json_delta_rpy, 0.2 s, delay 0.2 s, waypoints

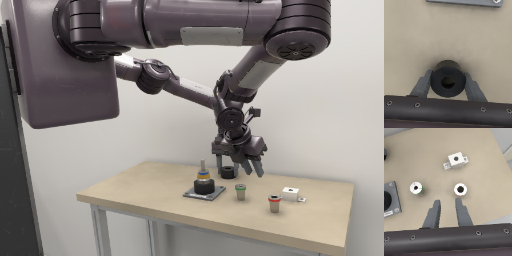R 496 -116 132, 50 12 -86, 24 -97 0, 27. L 636 180 21, -1 0 -100, -45 89 0, 56. Base. Camera -98 -751 434, 52 83 -19, 84 -54 -7

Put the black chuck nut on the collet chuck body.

{"right": {"position": {"x": -0.3, "y": -0.1, "z": -0.1}, "rotation": {"roll": -0.2, "pitch": -0.1, "yaw": 0.0}}, "left": {"position": {"x": -29.9, "y": -10.6, "z": 109.1}, "rotation": {"roll": 0.0, "pitch": 0.0, "yaw": 0.1}, "grip": 0.42}, "base": {"forward": -0.1, "left": 0.0, "turn_left": 0.0}}
